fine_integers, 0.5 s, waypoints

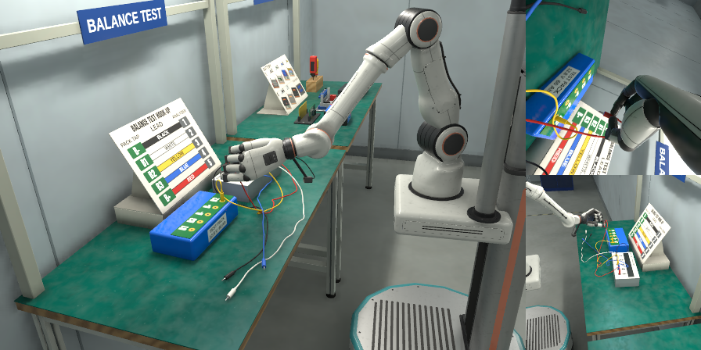R 690 249 210, 92 -29 -27, 30 95 2, 0, tips 24 53 155, 27 77 157, 9 64 89, -15 61 80, -31 60 72. Base. Camera 229 1411 756, 26 -87 -42, -96 -26 -5
69025,24941,20998,2932,18212,-1980,0,2386,5288,15463,2677,7710,15709,942,6449,8856,-1469,6122,7954,-3132,5956,7239,0,0,0

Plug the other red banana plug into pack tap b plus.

74607,24561,19383,3099,17830,-2539,48,2650,6785,14673,2924,6296,14857,942,6453,8851,-1503,6171,7916,-3066,5946,7239,5,11,4
